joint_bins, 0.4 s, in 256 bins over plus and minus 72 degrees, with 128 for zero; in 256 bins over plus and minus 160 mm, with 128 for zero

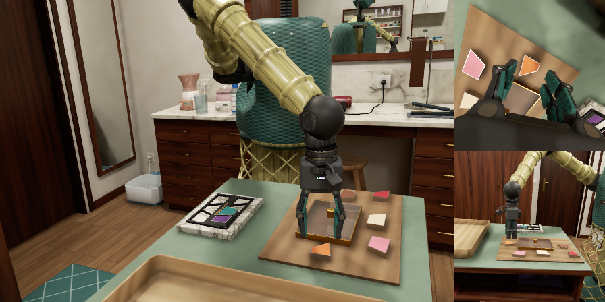R joints 117 7 36 80 -44 -53 52, 855 22 74, 1 0 -100, -15 -99 0, 56. Torso joints 605. Base. Camera 1571 -105 464, -95 -8 -29, -6 100 -7

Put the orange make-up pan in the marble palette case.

128 128 128 128 128 128 128 127 128 128 128 128
